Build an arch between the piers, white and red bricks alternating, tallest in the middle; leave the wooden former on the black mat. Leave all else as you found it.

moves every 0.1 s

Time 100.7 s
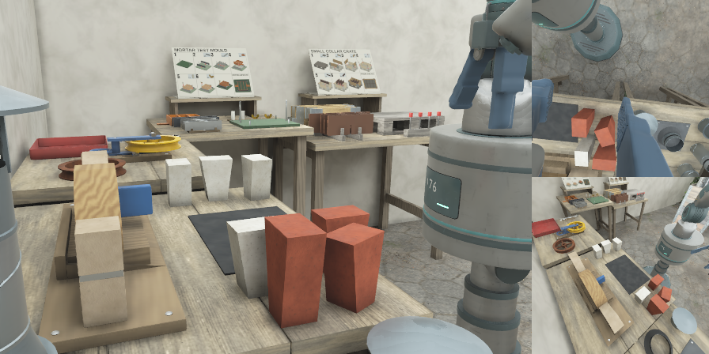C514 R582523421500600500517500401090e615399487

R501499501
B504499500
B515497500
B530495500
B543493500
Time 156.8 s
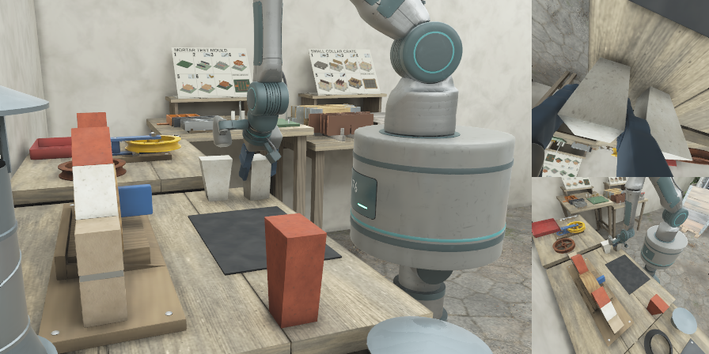C514 R485571552477581554408499462059e512425516

R502472500
R503461499500500500500
R502455499
R501454500
R500454500
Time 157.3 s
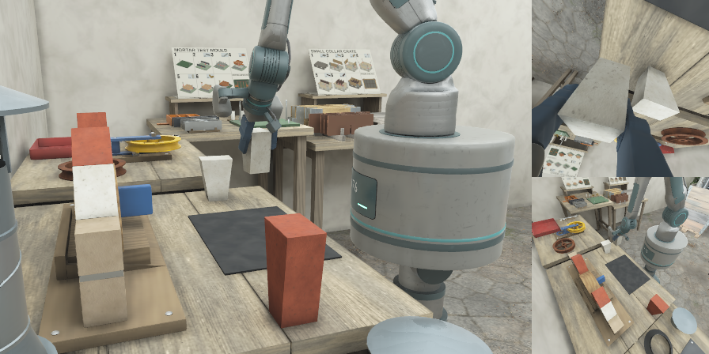C514 R485552552477581554408499462059e530409517

R498453497500499503500
R489454488498497510500
R480457479494495517500
R472463470489493520500
R469470465484493520500
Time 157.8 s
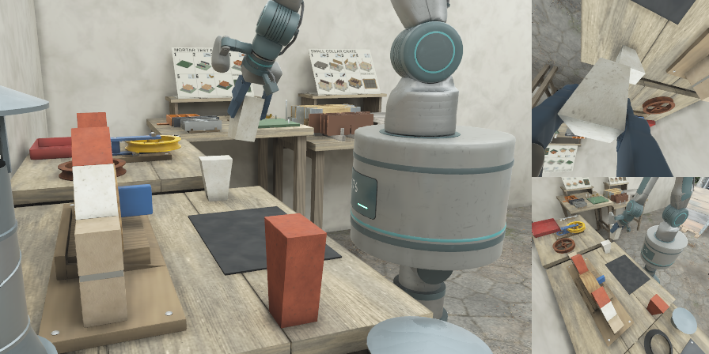C514 R477529544455578543414474457059e555398516

R467475461480493515500
R466478459479493510500
R466481459480493505500
R467483459481492501500
R466484458482492498500
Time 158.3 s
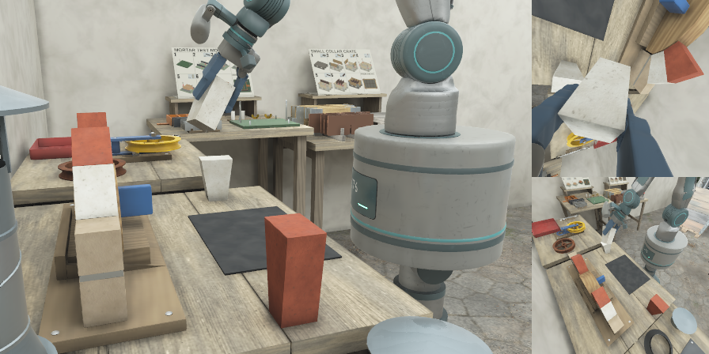C514 R458518522439579507425446462059e560396516

R466485457482491496500
R466486457482491493500
R467487457485490490500
R467489457490490486500
R468491459497492482500
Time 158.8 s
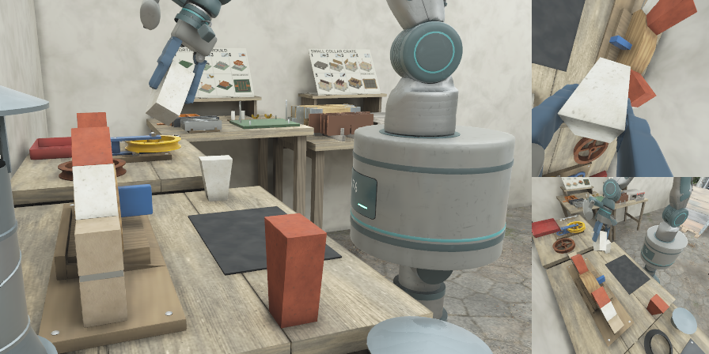C514 R440512498455586475422448464059e546401515

R468493462505494481500
R469495465512497483500
R470497468518502486500
R471499470523506490500
R471502472525509495500
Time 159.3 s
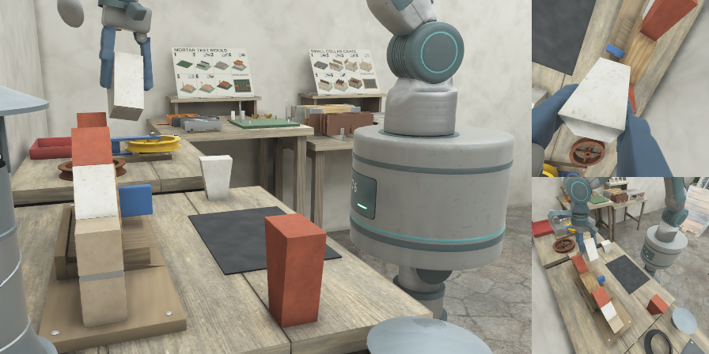C514 R423511480485599499411486456059e521418501

R472507475525511498500
R477517482519510500500
R483526489512507501500
R492523498505503501500
R498514502
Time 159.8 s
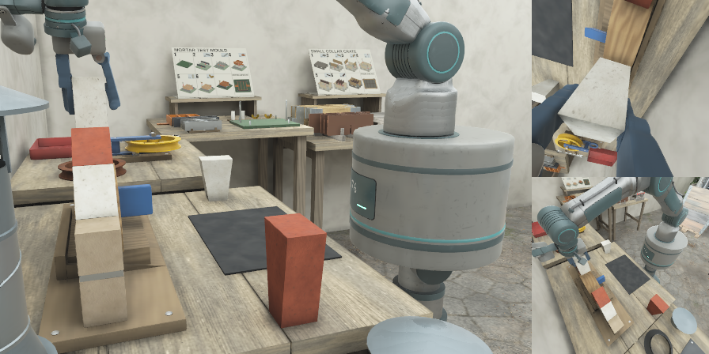C514 R411522471488594531405499467059e506440485

R501504503
R502500502
hold
R502497500500500499500
hold
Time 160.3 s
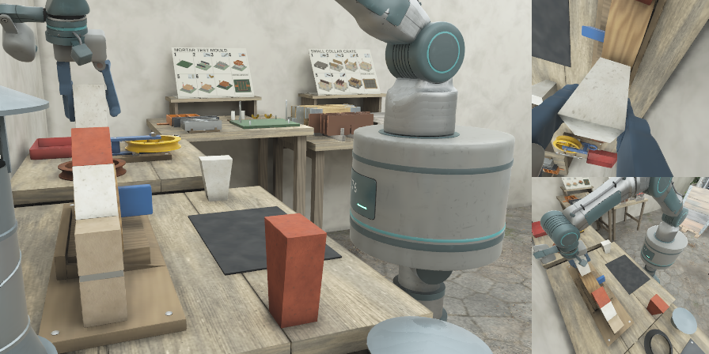C514 R411524472488595530406499467059e506440485

hold
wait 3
R502496502
hold
hold
hold
